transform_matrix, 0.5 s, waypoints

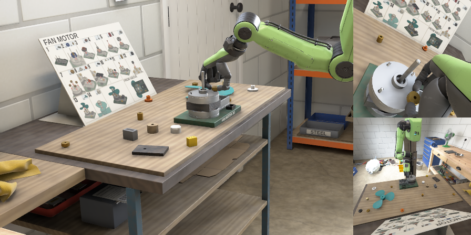R 494 -292 99, 0 0 -100, 87 -48 0, 12, tips 18 28 106, 18 67 108, 6 45 70, -10 42 62. Base. Camera 187 1241 491, 26 -92 -29, -97 -26 -4
matrix: 0.484 0.875 0.004 0.494 0.875 -0.484 0.002 -0.292 0.004 0.003 -1.000 0.099; gripper: 0.012; thumb: 0.018 0.028 0.106; index: 0.018 0.067 0.108; middle: 0.006 0.045 0.070; ring: -0.010 0.042 0.062
base: 0.000 0.000 0.000

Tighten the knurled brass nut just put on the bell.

matrix: 0.486 0.874 0.003 0.494 0.874 -0.486 -0.001 -0.293 0.001 0.003 -1.000 0.099; gripper: 0.002; thumb: 0.008 0.036 0.105; index: 0.028 0.057 0.107
base: 0.000 0.000 -0.001
